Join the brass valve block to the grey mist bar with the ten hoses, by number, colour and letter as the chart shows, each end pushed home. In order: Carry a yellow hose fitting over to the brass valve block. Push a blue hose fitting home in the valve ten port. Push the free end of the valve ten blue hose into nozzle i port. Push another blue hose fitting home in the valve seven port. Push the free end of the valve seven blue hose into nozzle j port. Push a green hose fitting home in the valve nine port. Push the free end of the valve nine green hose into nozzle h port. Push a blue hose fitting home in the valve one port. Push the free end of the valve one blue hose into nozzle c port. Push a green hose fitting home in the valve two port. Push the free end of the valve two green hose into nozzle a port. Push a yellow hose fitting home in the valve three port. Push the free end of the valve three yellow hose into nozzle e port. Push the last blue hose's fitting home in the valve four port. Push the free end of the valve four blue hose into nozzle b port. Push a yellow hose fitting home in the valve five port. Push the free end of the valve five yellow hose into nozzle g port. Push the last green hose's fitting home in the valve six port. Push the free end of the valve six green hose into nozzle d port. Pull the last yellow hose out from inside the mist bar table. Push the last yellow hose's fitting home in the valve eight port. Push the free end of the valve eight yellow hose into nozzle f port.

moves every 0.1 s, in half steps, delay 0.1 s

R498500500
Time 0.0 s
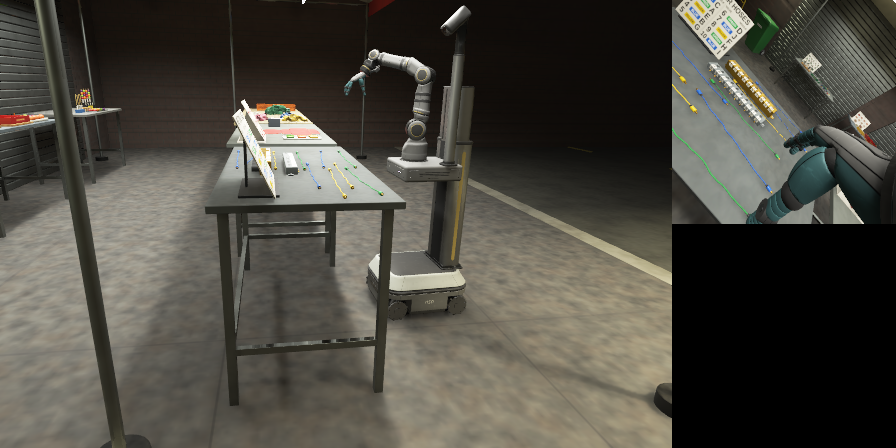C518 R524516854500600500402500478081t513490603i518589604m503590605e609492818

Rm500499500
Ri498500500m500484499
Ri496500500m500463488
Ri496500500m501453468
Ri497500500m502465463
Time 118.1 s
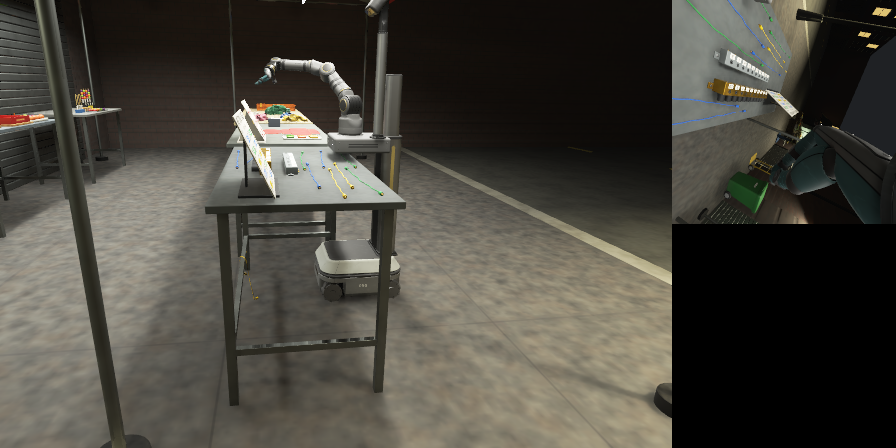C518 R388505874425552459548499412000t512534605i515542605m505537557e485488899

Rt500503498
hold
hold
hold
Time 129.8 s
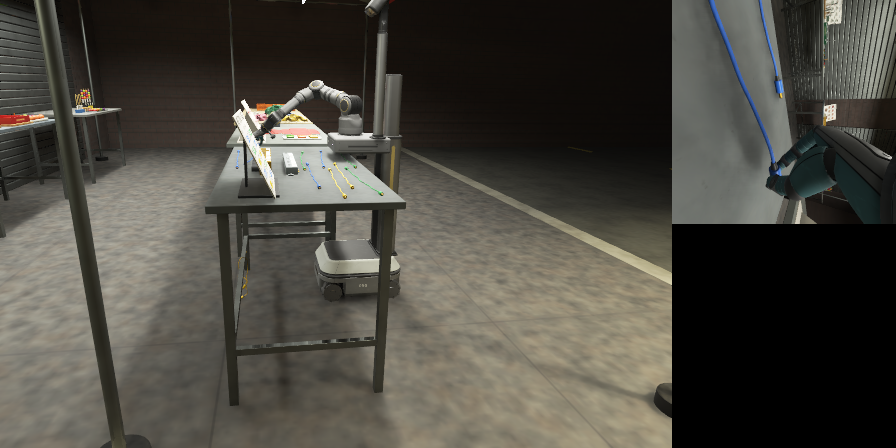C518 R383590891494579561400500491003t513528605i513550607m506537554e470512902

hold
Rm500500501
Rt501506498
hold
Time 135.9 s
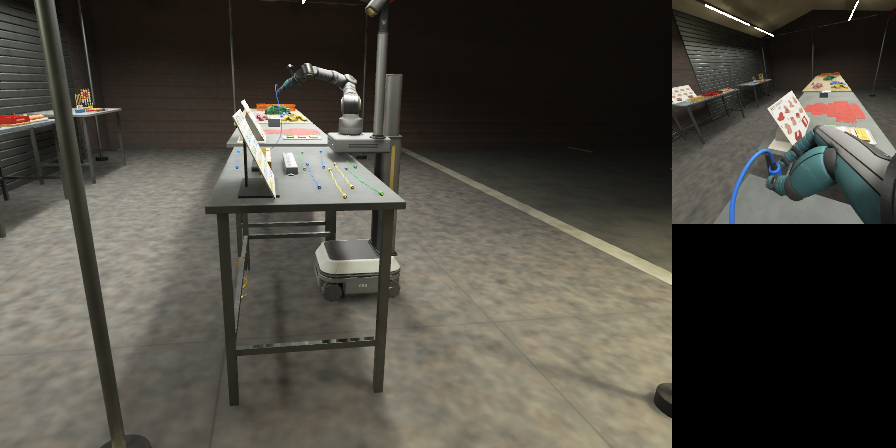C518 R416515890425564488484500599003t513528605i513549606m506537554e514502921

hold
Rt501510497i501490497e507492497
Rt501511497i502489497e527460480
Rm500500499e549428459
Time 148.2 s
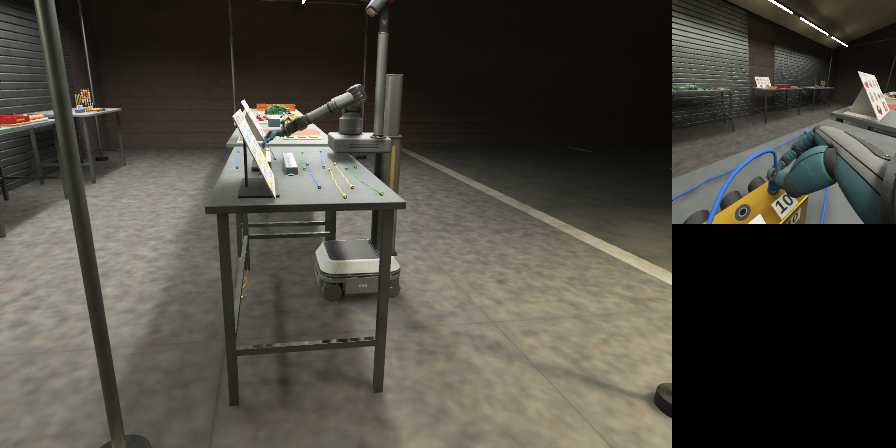C518 R407578808437569466440484579000t518534603i514548605m505538554e523516798

Rm500500503
R494508497
R494502499
R494500499
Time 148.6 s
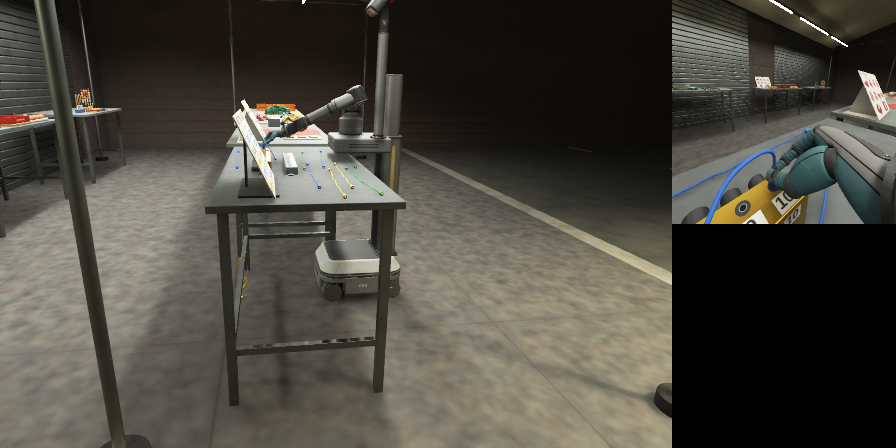C518 R407579808437569466440484579000t518532603i514548605m505537557e523517798

hold
hold
hold
R498500502t498504499i500496499
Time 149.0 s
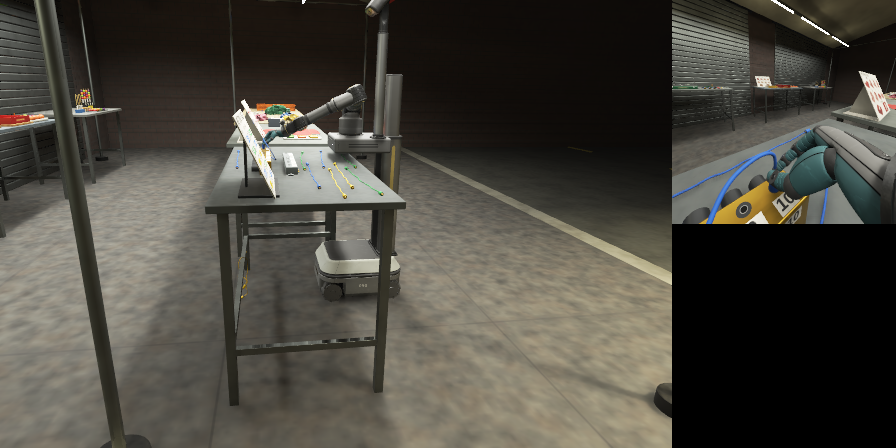C518 R407578808437570466440484578000t516532603i514548605m505537557e522516798

R498498502t499501500i500499500
Rt500499500i500501500
R498496502t500499500i500501500
R499496504t500498500i500502500
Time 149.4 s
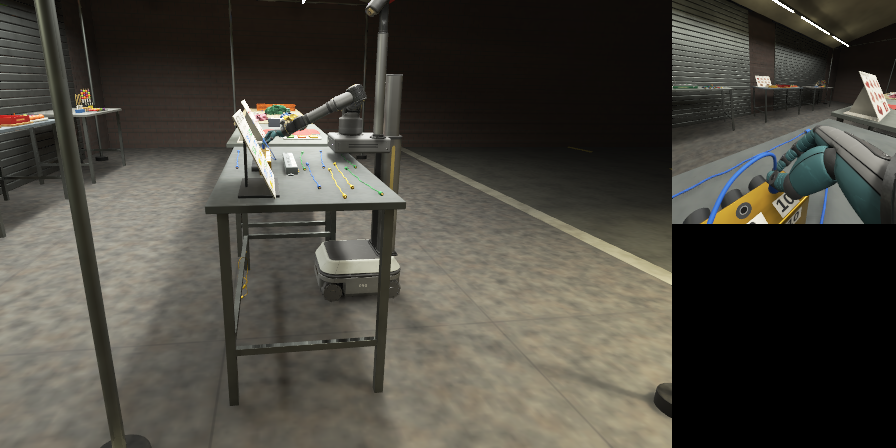C518 R407578808437570466440484578000t516531604i513548605m505537557e522516798

R503492505t500498500i500503500
R509486507t500494500i500507500m500500501
R516474513500498500500t498494500m500500502
R517436523510492498500t497494501i499505501
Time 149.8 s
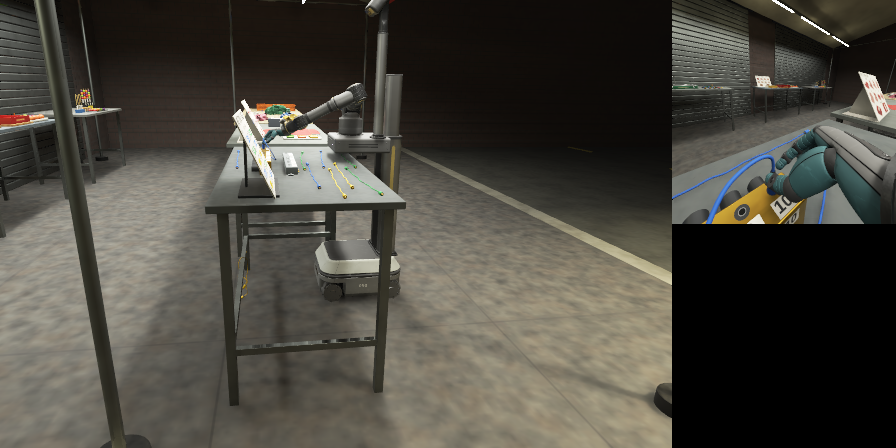C518 R407577808438570466440484578006t516527604i514553605m505537558e523515799

R511402536521484495500m500500502
R494392542536474489500i499502500m500500502
R471406544546466487500t499499500
R449436543555462484500t499499500m500500502
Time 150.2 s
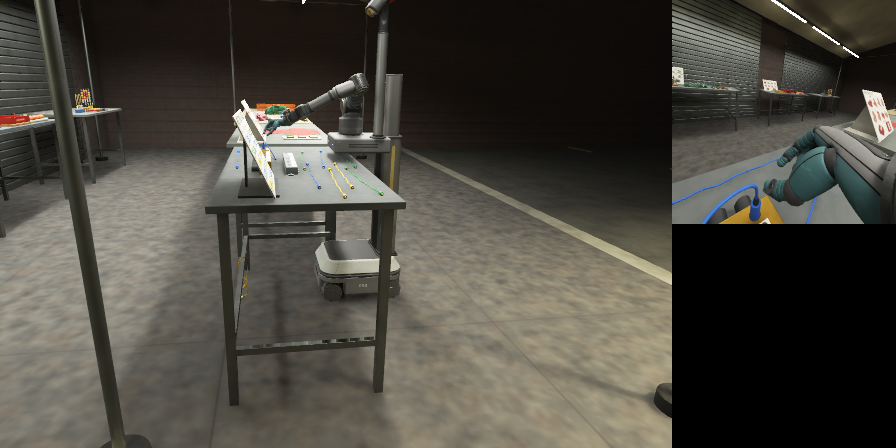C518 R409566812441574468434479573012t514522605i513557606m505537560e525504803

R431460540559460485500
R421482539559458485500
R418498536559458485500m500499501
R420510536559456485500
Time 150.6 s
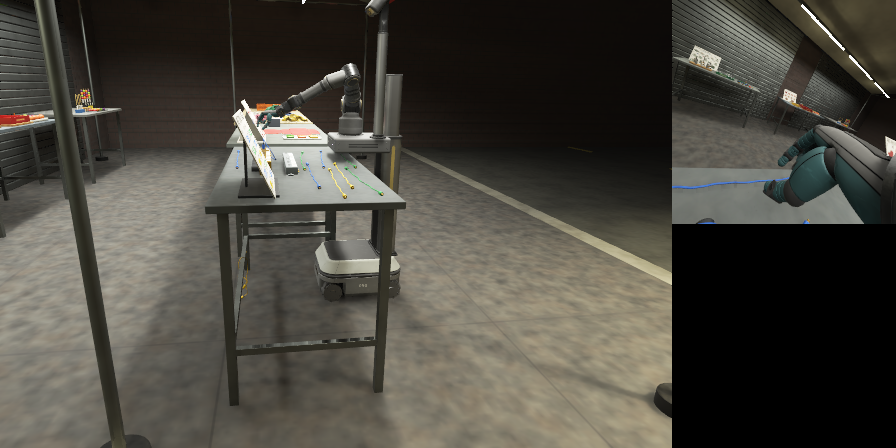C518 R399558819454587483418466546013t513521605i513558605m505537562e515493808

R425518541559456485500
R438522551559456485500
R455526560559458485500
R480528568559458485500
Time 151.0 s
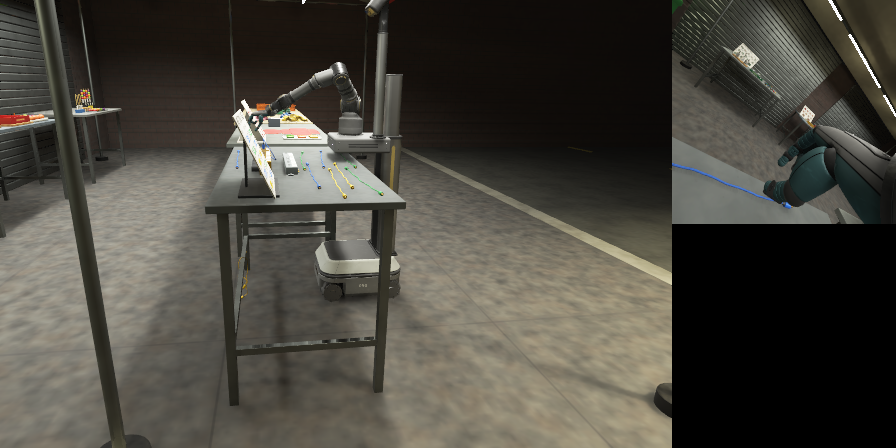C518 R388561826463593503408463514013t513521605i512558605m506536562e501492812

R503528571559458485500
R523528572559458483500
R536532568559458483500
R539540565559458483500
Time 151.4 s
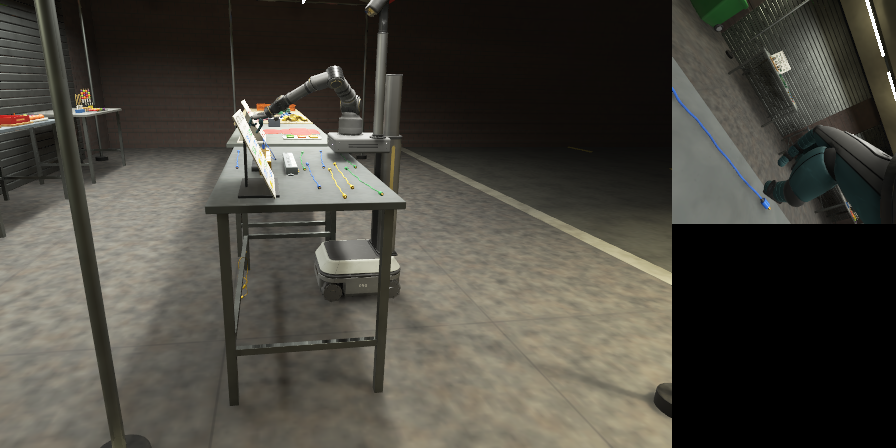C518 R389565837468591525406472482013t513521605i512558605m506536562e496496811

R537552562559458485500
R531572561557458484500e489582466
R523588560555460486500e477580476
R513594550542470488500e467564491
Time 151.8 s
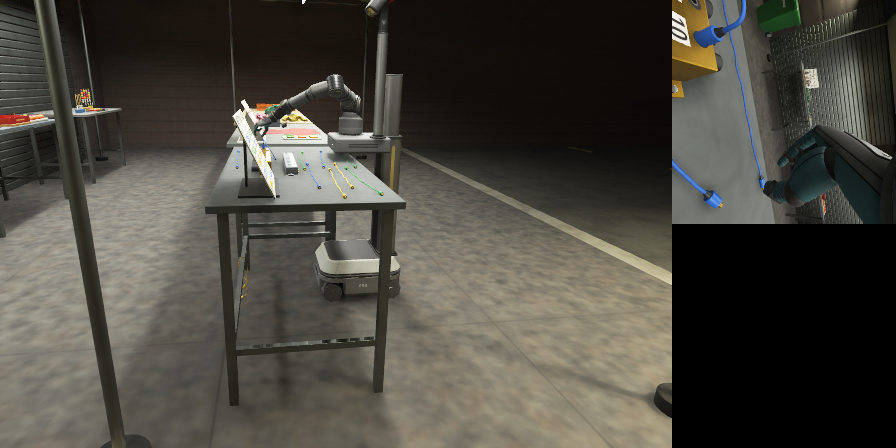C518 R394573847467583545411489455013t513521605i512558605m506536562e496506806

R504586539528482492500e466550499
R500566526e471534504
R499546518e477518507
R499526510
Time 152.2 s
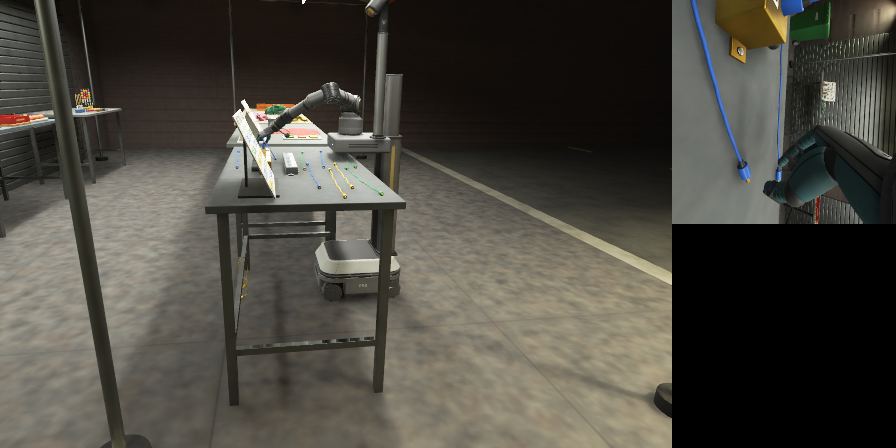C518 R395586853465577554416500445013t513521605i512558605m506536562e491515804

hold
hold
hold
hold
R500510500498496500500
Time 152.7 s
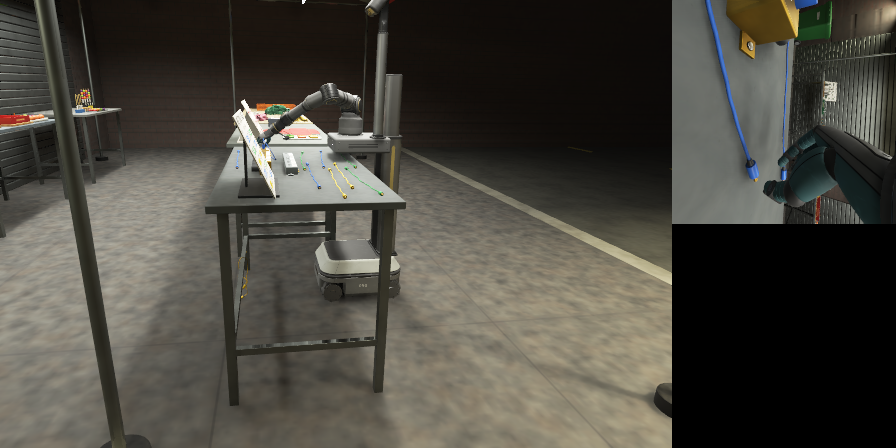C518 R395588854465577554416501445013t513521605i512558605m506536562e489516805

R502520500498494500500e491508503
R502532500498492500500e485512506
R500538502498490500500e480506509
R499538504498492500500e478506511
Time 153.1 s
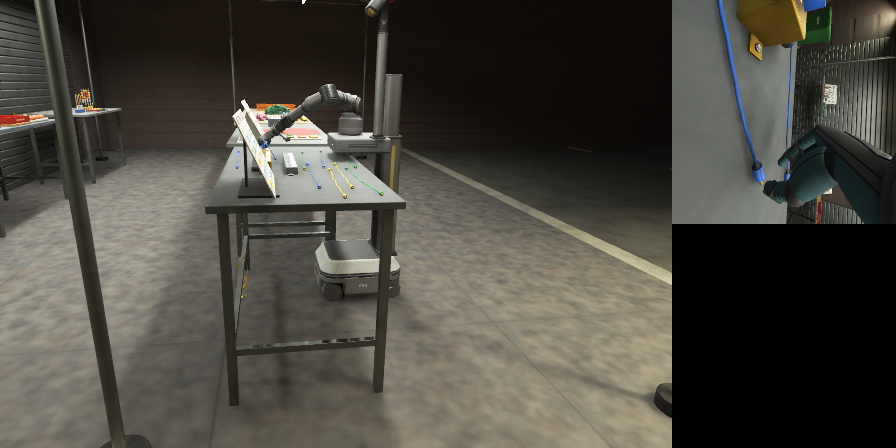C518 R395591854464577552418500443013t513521605i512558605m506536562e489517805

R497534504498494500500e480508509
R497526504e482504509
R497518504e487502508
Re491496507
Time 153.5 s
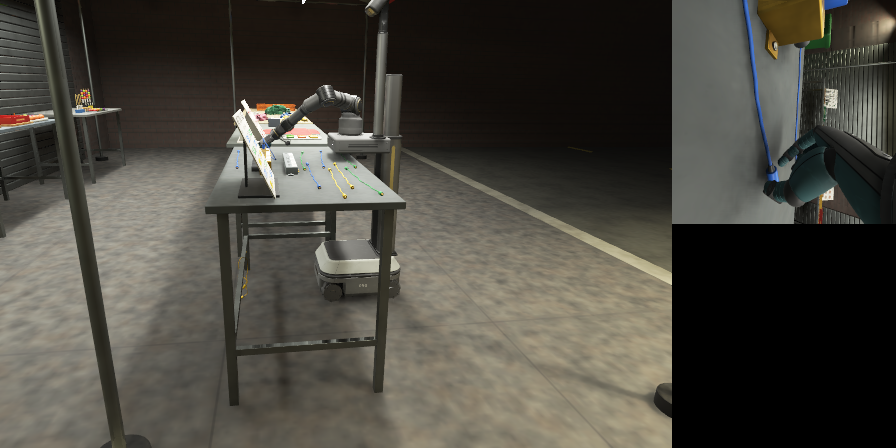C518 R395596854462577551420500440013t513521605i512558605m506536562e485518807

hold
hold
hold
hold
R500502502t500505500i500495500
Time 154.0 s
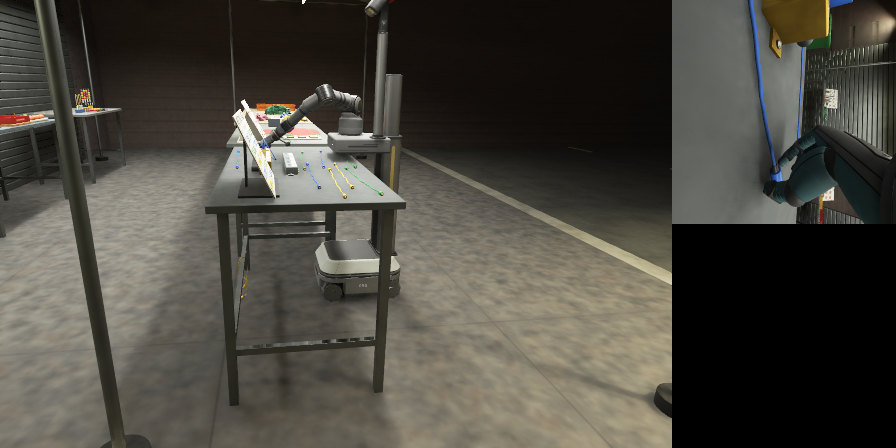C518 R395597854462577551420500440013t513521605i512558605m506536562e484517808

hold
Rt500505500i500495500e495492505
Rt501505500i501495500
Rt501505500i501495500
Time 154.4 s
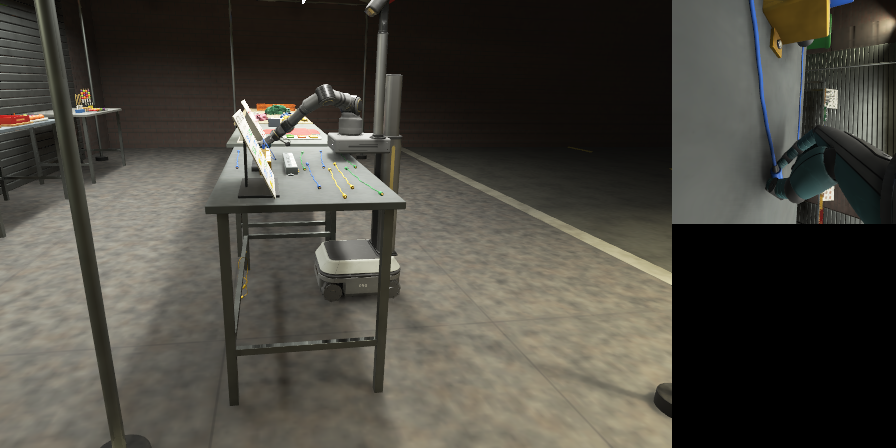C518 R395597854462577551420500440007t512526605i513553606m506536562e484517808

Rt501505500i501494500
Rt500501500i500496500
Rt501506498i502492497m500500499
Rt501513495i502486494m500500497
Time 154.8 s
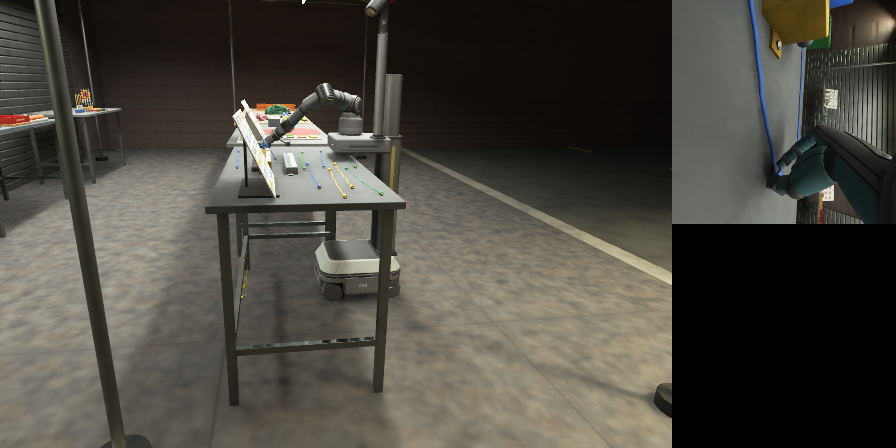C518 R395597854462577551420500440003t512528605i513551607m506536562e484516808

Rt502517493i503483492
Ri503484494m500500497
Rt502516494m500500497
hold
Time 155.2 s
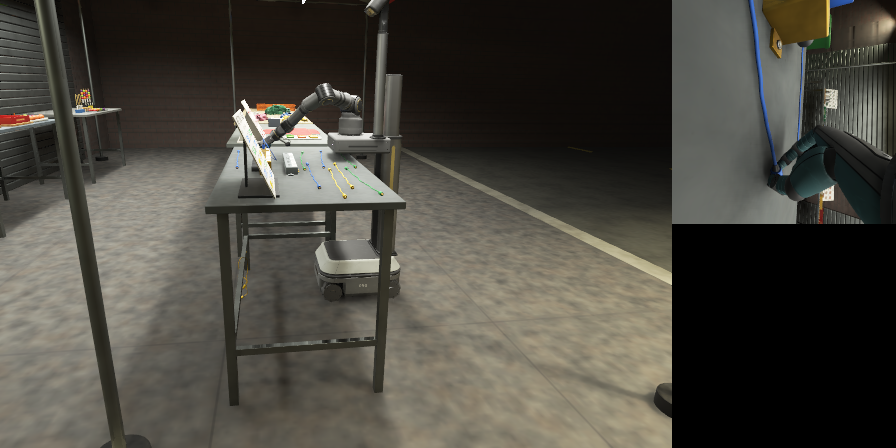C518 R395597854462577551420500440001t513529604i513550605m506536559e484516808

Ri503483494m500500497
R500500502
R500498502
R500490502i502483493m500500498e497482508
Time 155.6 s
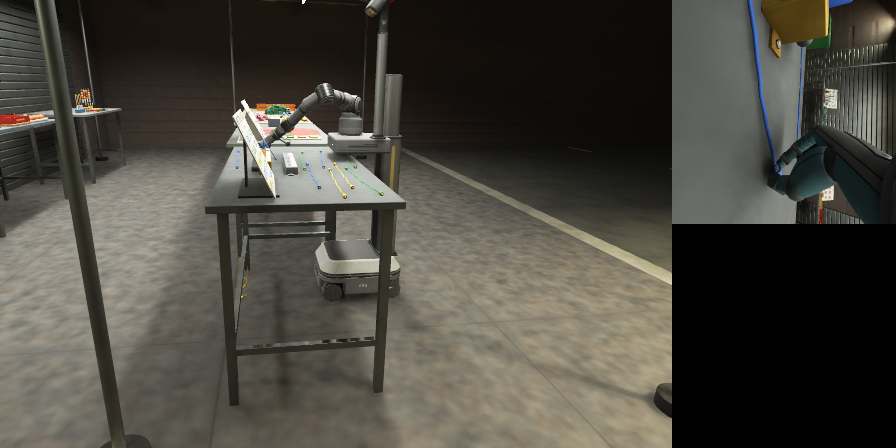C518 R395597854462577551420500440001t512529604i514550606m506536556e484516808

R500480502
R500466502t502513496i501486494m500500498
R500458502t502508498i501491497m500501498
R500462502t502507498i501492497
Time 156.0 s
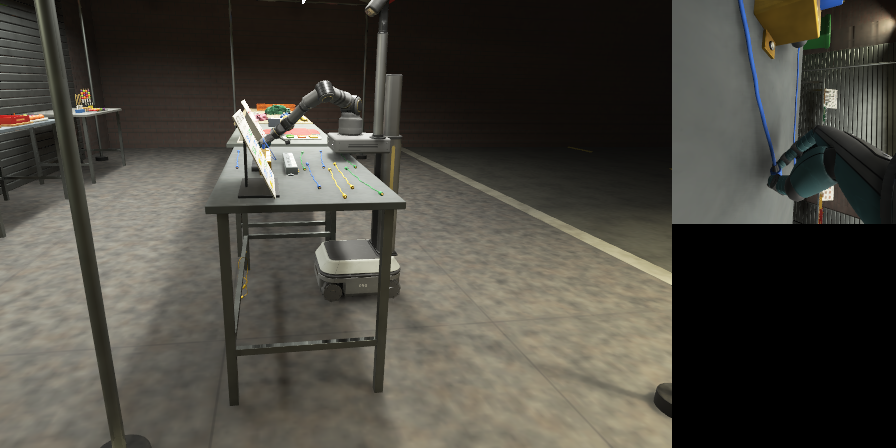C518 R395594854462577551420500440002t512529604i514550605m506537554e484513809

R500474502
Ri500493498
Rm500500501
hold
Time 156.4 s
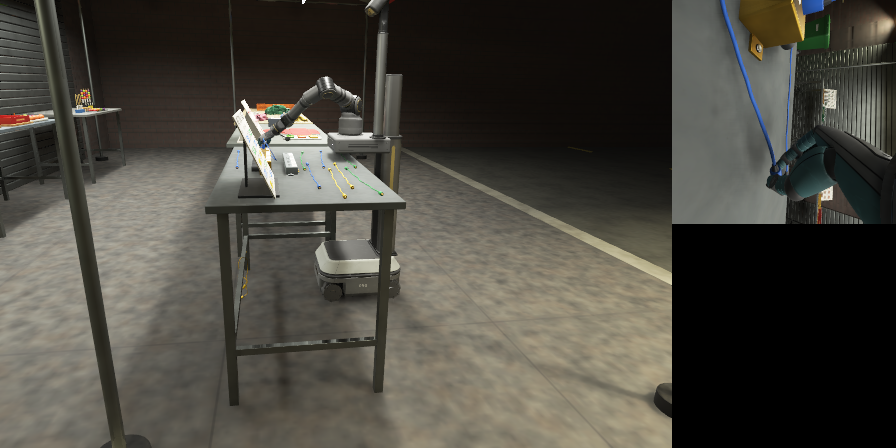C518 R395590854462577551420500440003t513528604i513550606m506538553e485509810

hold
Rt501509498i502491497
Ri502490497e492482513
Rt501509497m500500499e486464528
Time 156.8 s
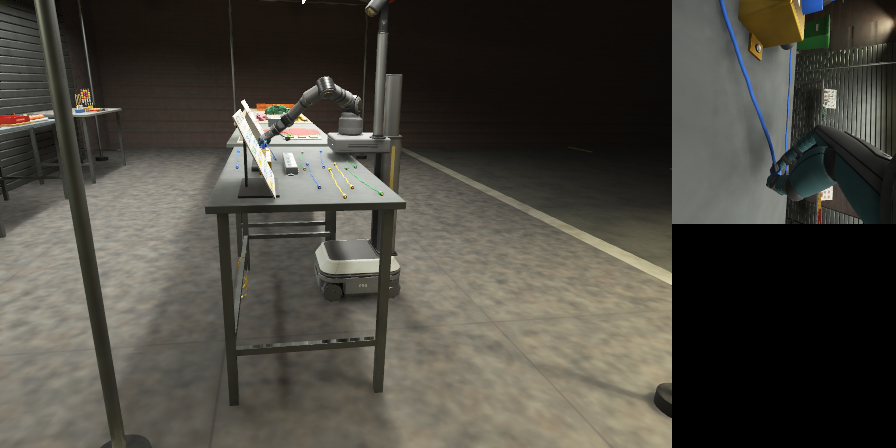C518 R395590854462577551420500440003t513529605i513550606m506537554e485508810

Re482450540
R500494500e486450540
R500484498e495454532
R505458493494500499500
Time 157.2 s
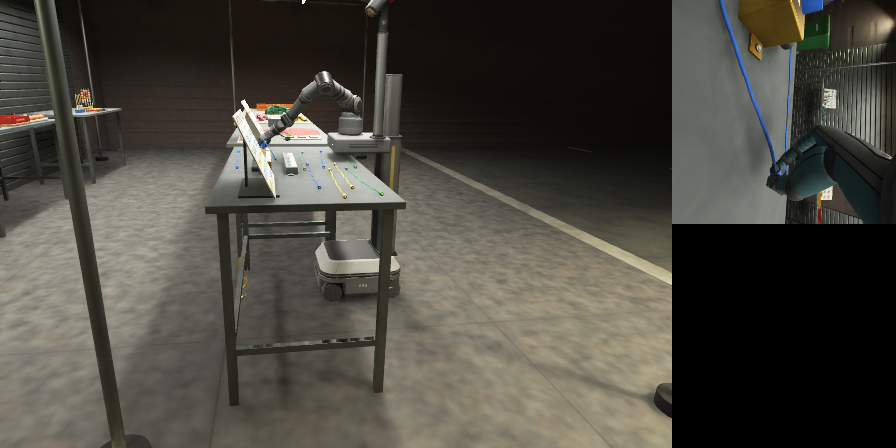C518 R395590854462577551420500440003t513529604i514550606m506537553e483503815

R513416484484504500500
R519388479470508499500
R524382475454512499500t501510497i501489496
R526394474444514498500t501512496i502487495e554390609
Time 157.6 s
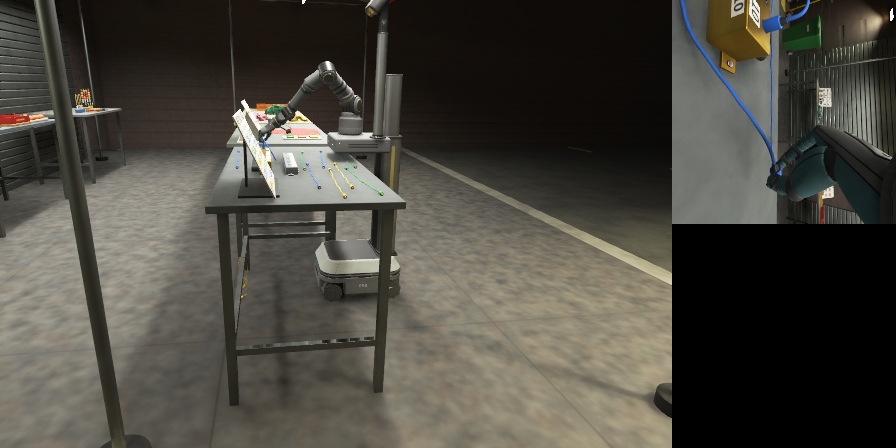C518 R396580852463580546419496441003t513529604i514550606m506537553e486490821

R529410472436516498500t501515495i502485494e552414599
R531422468434516498500t502517494i503484493e552436585
R534434465432516498500t502519493i503482492e549448580
R535444459431518500500t502520492i503481491e545456578
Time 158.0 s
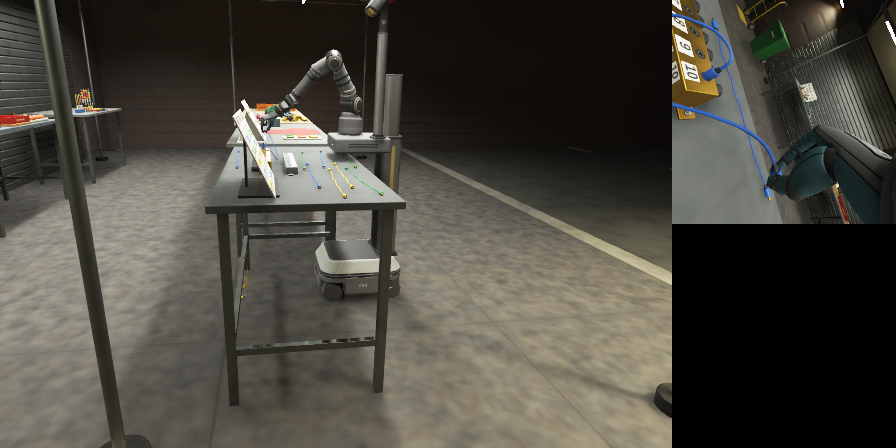C518 R401565846466592519414478454002t513529604i514549605m506537553e494475837

R537454455433522500500
R534460449439530503500t503518494i500483493
R529468442445540504500t505512496i498489496
R524478433451546503500t506509497i499492497
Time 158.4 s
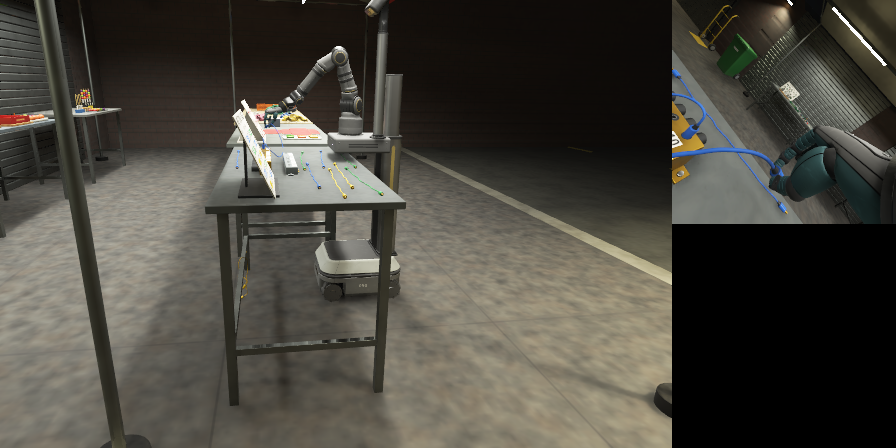C518 R406558839467594493410466471001t510529604i516549605m506537553e501469847

R521488428453552503500t506512496i502490496
R522496422455554501500t503514495i502487495
R524500421455554503500t502516495i502485495
R532502420455556503500t501518494i502483494e561530404
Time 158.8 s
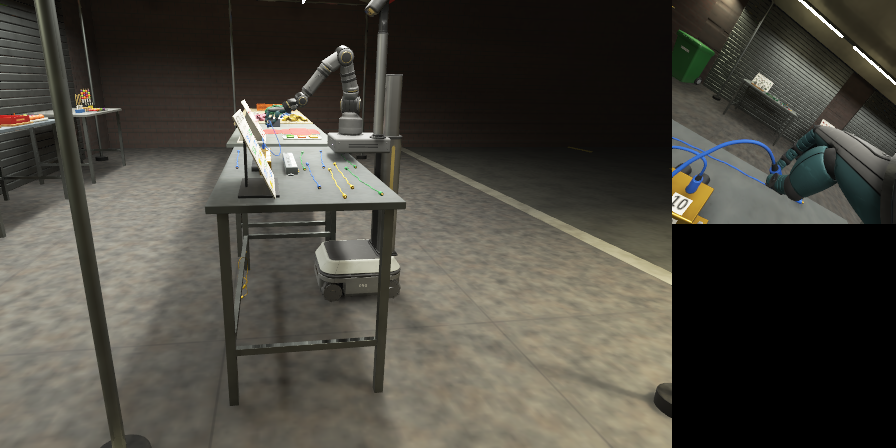C518 R410555826461589477408462508002t514529604i513550605m506537553e507469844

R544504424455556503500t501519492i503481492
R553506431457554504500t502520492i504480491
R555506446461546504500
R555510460467542503500i498479490
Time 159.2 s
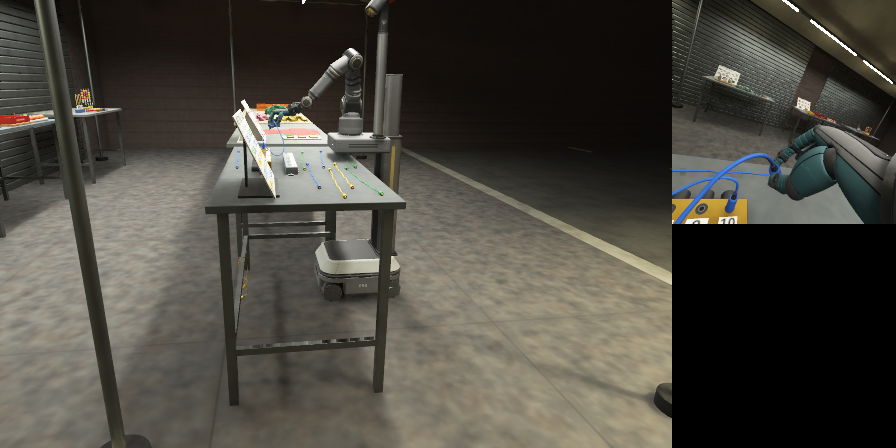C518 R415556816453583471414466539001t512530604i519549606m506537552e518474829

R549510469471536504500i502480491
R543510472473530504500e558534474
R538506473475526504500e504478527
R535508481475524502500t504516494i502483493e474446551
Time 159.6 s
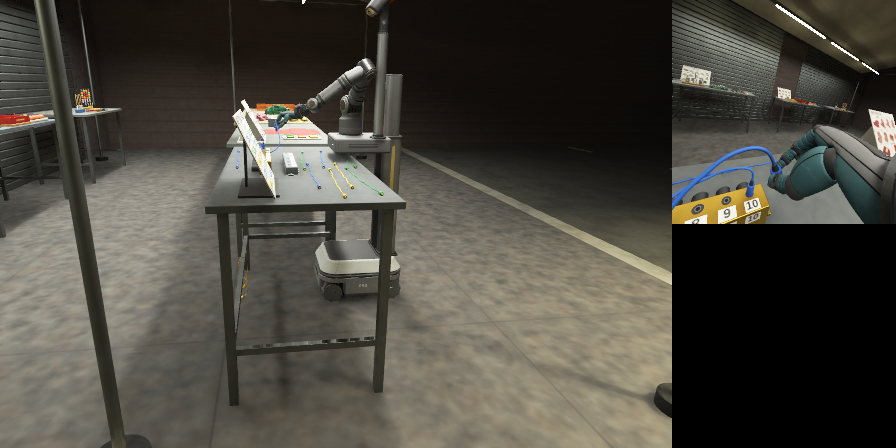C518 R424557809445577467426473562001t512530604i514550606m506537552e535486816

R536512489478526501500t504510497i501489496
R541522484476530500500t503508498i501491497
R546538479469540501500t502509497
R546564477463546503500
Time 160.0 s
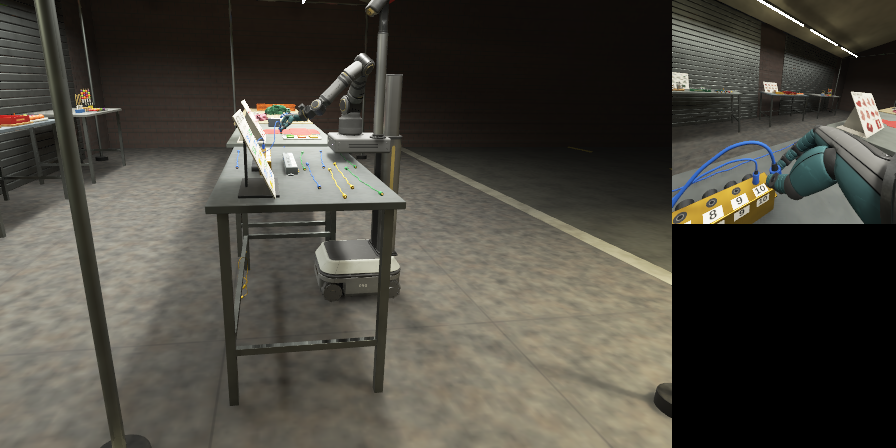C518 R429558807440572466434480573002t514529605i513550606m506537552e532480823

R540592474459550502500
R532604478465542501500t501511497i502490497
R519600485476528500500t501513496i502488496
R509578495488516498500t501514495i503486494
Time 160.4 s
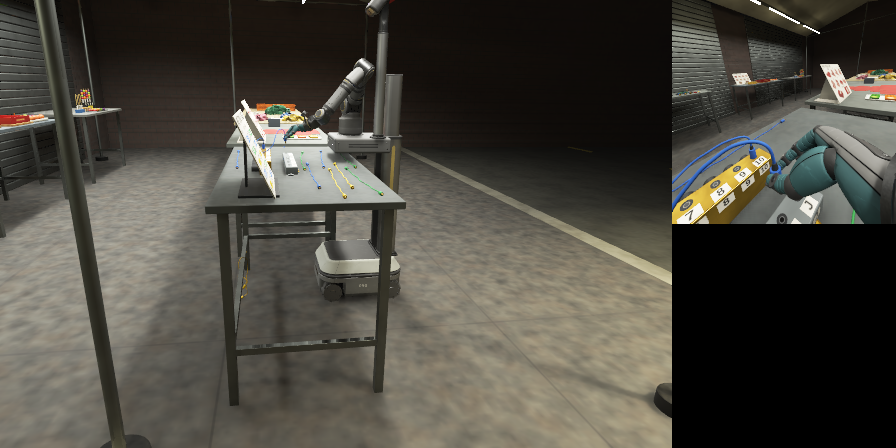C518 R436572802430564468456496590002t515529605i513550606m506537552e531486816

R504556501t501516494i503483493
R502534502t501518493i503482492
R500518502t501516494i502484494
Rt500510497i500490497
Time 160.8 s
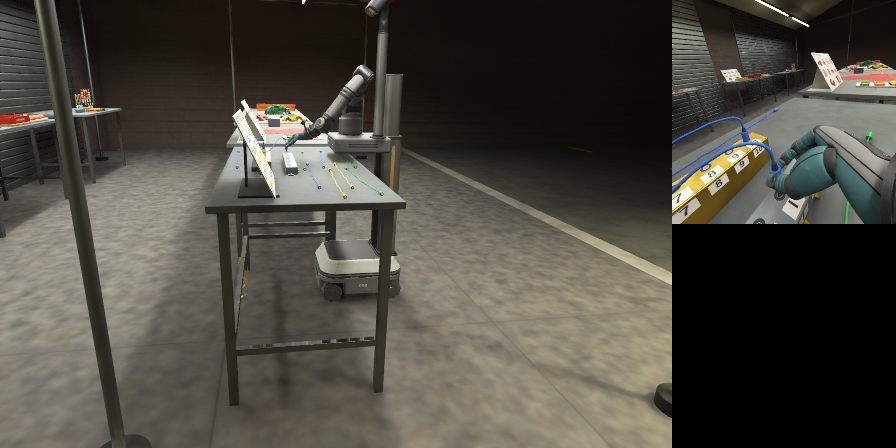C518 R437580802429563470460500592002t514529604i514550605m506537552e531494809

Rt500509497i500491497
hold
hold
Rt501509497
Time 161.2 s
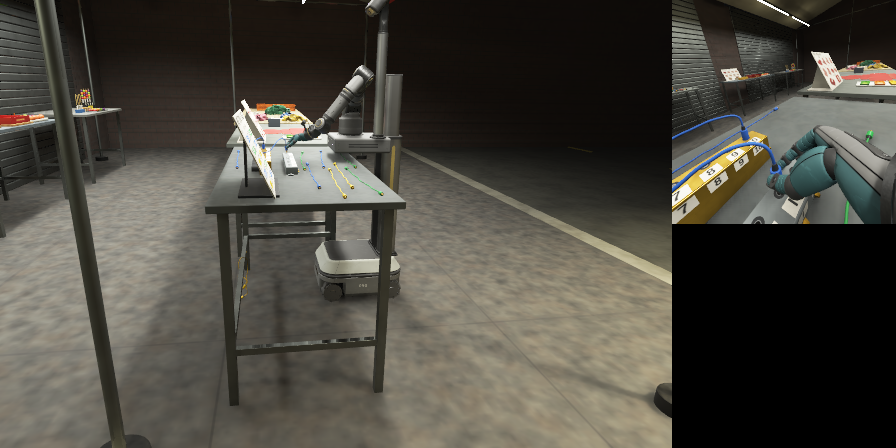C518 R437581802429564470460500592002t513529604i513550606m506537552e531494809

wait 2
R498504502499500506500
R498510502500500510500
R498514502
R498516502
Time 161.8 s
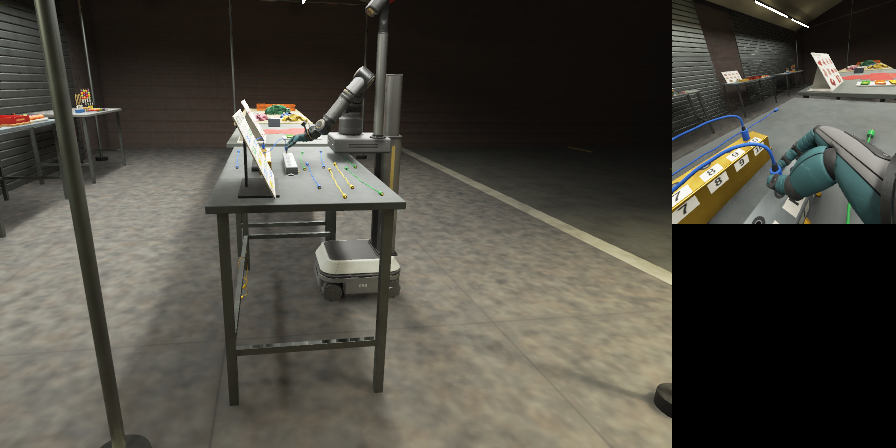C518 R436582802427562470460499592003t513529604i513550606m506537552e532496808

R498516502
R500514502
R500510502
hold
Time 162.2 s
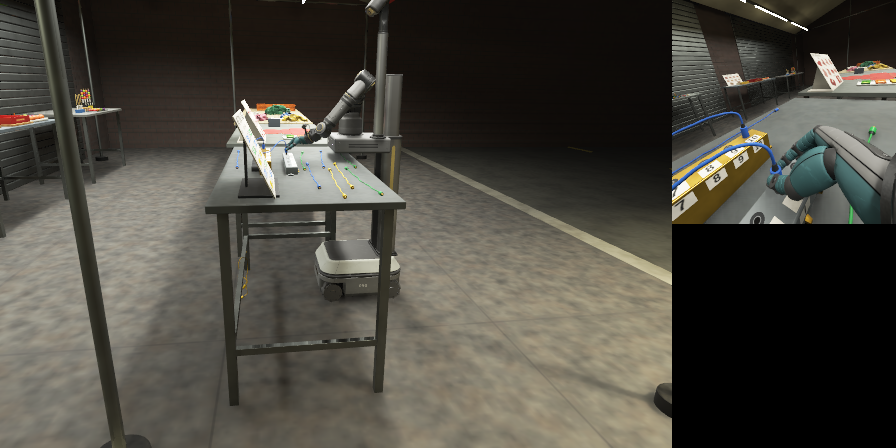C518 R436584802426560470460498592002t513529604i513550606m506537552e533500806

hold
Rt501510497i502489496
Rt500512496i502487495
Rt501514495i503485494
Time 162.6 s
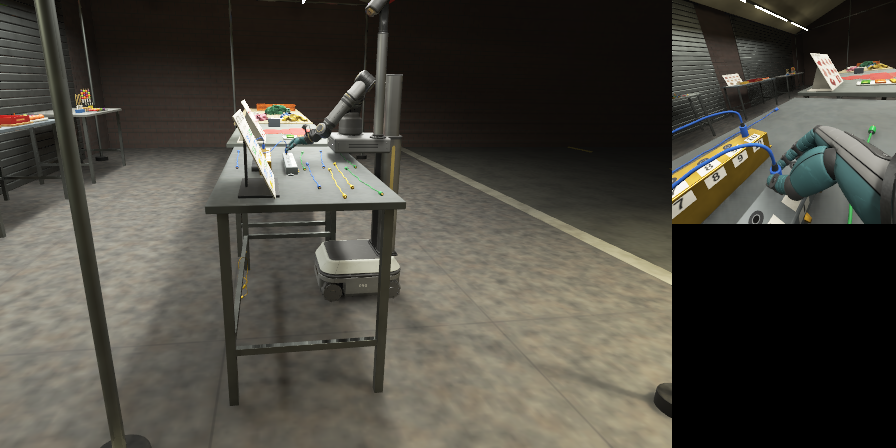C518 R437584802426560470460498592002t513529604i513550605m506537552e533500806

Rt501517494i503483493
R498504502t501519493i503481492
R498508502t501513495i502487495
R495512503t501511496i500489496
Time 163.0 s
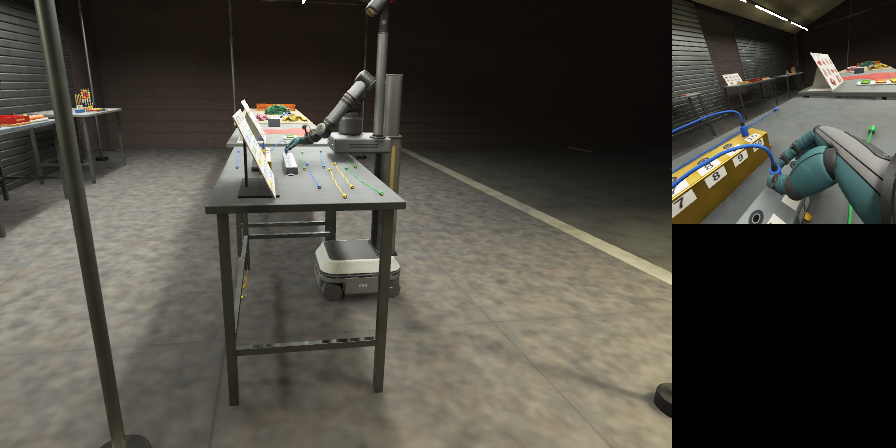C518 R437585802426560470460498592002t513529604i515549605m506537552e533500806

R495512503t501513496i498487495
Rt501516495i501485494
R498508500t500518494i502483493
Rt500519493i502481492
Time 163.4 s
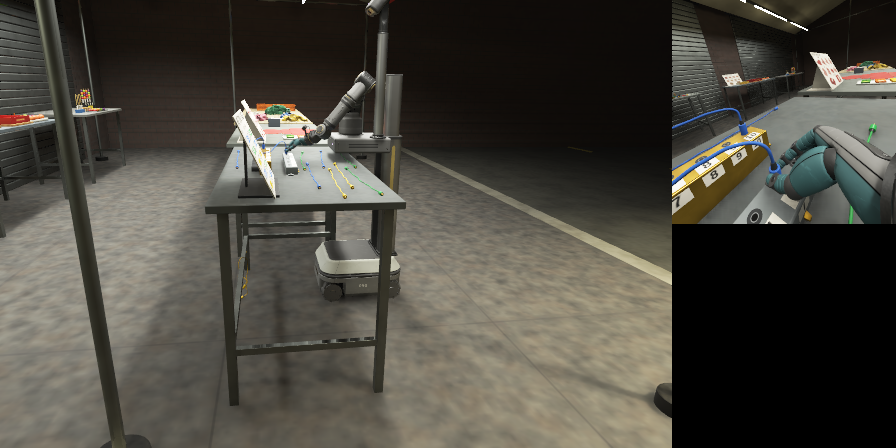C518 R436586802426560470460498592002t515529604i515549605m506537552e533501805

Rt500520492i502480491
hold
hold
R498500502t500515495i500483493
R498498502t500505498i500495498
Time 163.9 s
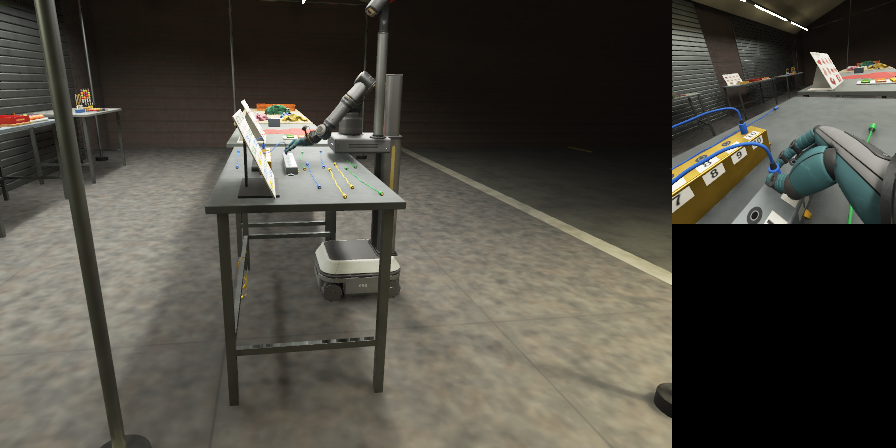C518 R437586802426560470460498592002t515529604i517549606m506537552e533502805

R498496500t500499500i500501500
R498494500504500499500t500499500
R496488499513500496500t500499500i500502500
R496484497522502491500t500498500i500502500
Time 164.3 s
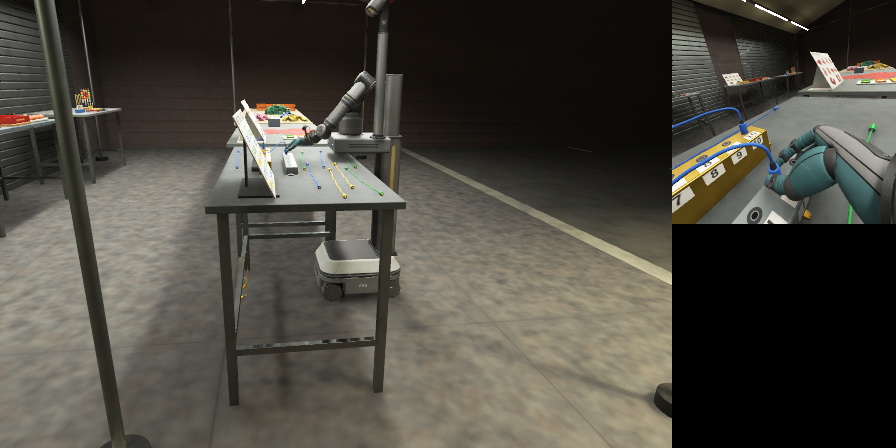C518 R437586802426561470460498592005t515527605i517551606m506537552e533501805

R496480497526502490500t500497500i500503500
R496478497528502488500i500502500
R496482497522502491500t499498500i498501500m500499504
R498490500i497501500m500499506
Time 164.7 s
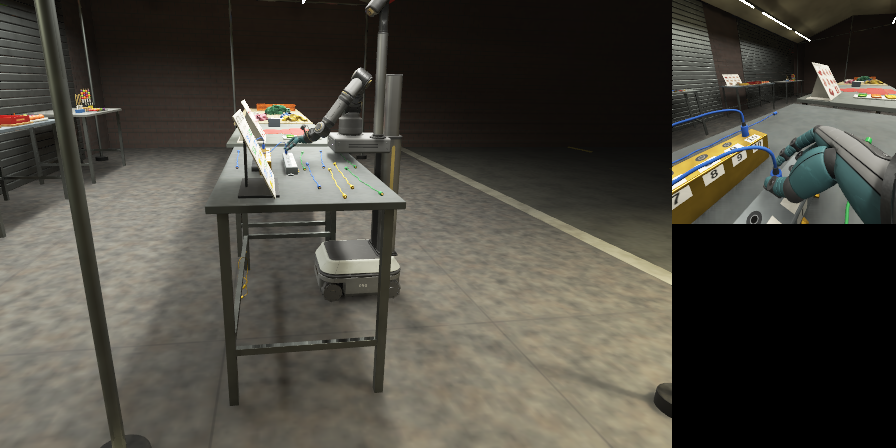C518 R436583802429567478461488591009t515525605i517554606m506537552e528497807

Rt499500500i497501500m500499506
Rt499500500i498500500m500500505
Ri498500500m500500504
Rt499500500
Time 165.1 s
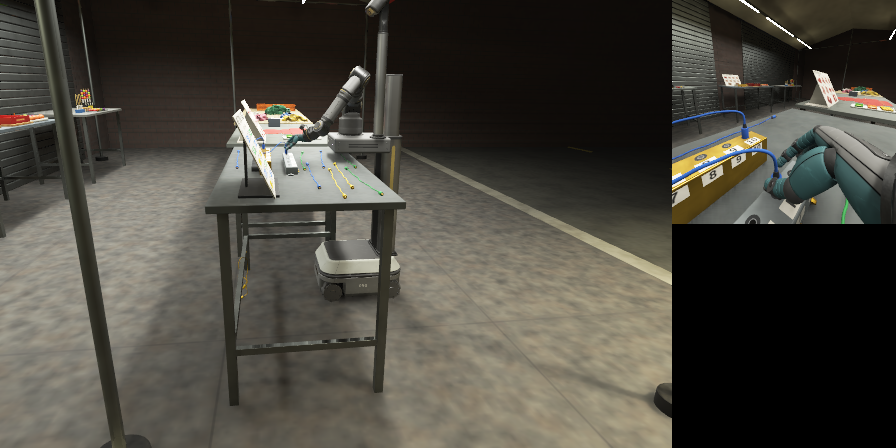C518 R436582802431570483461484591009t514524605i514555606m506536559e526495807

Rt499503500i499496500
Rt499505500i500493500
R497498504t500505500
Rt500505500
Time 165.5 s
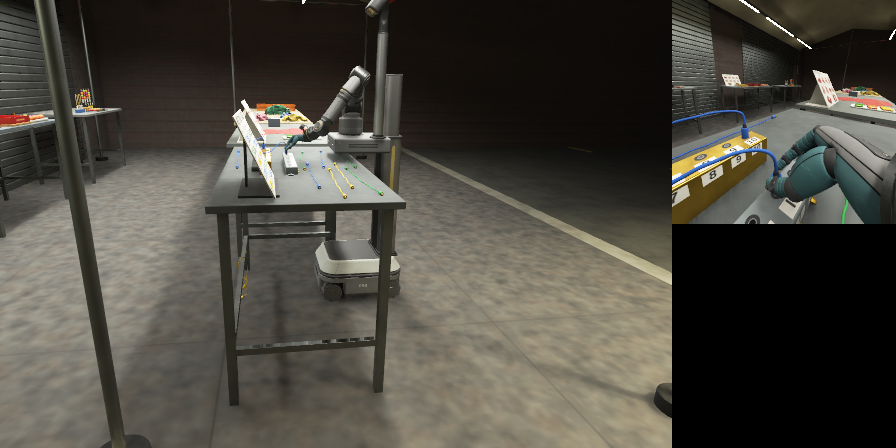C518 R436582802430570483461484591004t513527605i513550606m506536562e526495807

Rt500504499i501494498
Rt500504498m500500498
Rt499502500i500500499m499500501
R500502502t500501500i500499500
